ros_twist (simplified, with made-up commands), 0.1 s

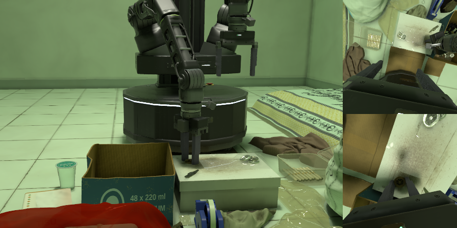R 573 -74 112, 0 0 -100, 82 57 0, 36. L 448 106 381, 0 0 -100, 0 -100 0, 110. Camera 1707 -281 511, -97 12 -21, 12 99 1

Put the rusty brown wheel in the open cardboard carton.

right_twist: {linear: {x: -0.003, y: 0.000, z: 0.138}, angular: {x: 0.00, y: 0.00, z: 0.00}}
right_gripper: {position: 0.026}
left_twist: {linear: {x: 0.000, y: 0.000, z: 0.000}, angular: {x: 0.00, y: 0.00, z: 0.00}}
left_gripper: {position: 0.110}
